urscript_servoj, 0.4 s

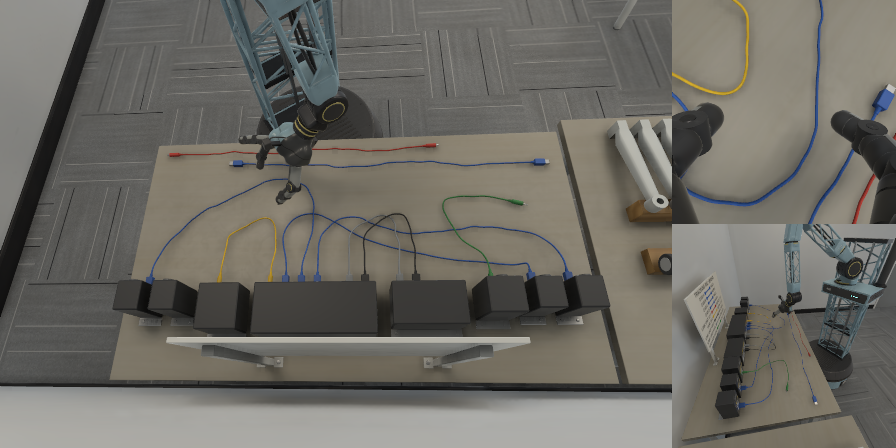R joints 30 49 12 134 74 -51 84, 441 -323 89, -7 -66 -74, -100 3 7, 93, tips 0 -65 176, 30 125 157, 0 52 178, -30 124 158. Torso joints 569. Base. Camera 992 -383 976, -36 14 -92, 53 85 -7
servoj([0.5308, 0.8611, 0.2071, 2.3415, 1.2868, -0.8950, 1.4686])
rq_move(99)
set_thumb([0.000, -0.065, 0.176])
set_index([0.030, 0.125, 0.157])
set_middle([0.000, 0.052, 0.178])
set_ring([-0.030, 0.124, 0.158])
set_torso([0.569])
set_base([0.000, 0.000, 0.0000])

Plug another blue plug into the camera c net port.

servoj([0.5912, 0.9077, 0.1847, 2.3056, 1.5668, -0.8838, 1.5316])
rq_move(150)
set_thumb([0.000, -0.050, 0.176])
set_index([0.030, 0.125, 0.156])
set_middle([0.000, 0.033, 0.161])
set_ring([-0.030, 0.125, 0.157])
set_base([0.000, 0.000, 0.0001])
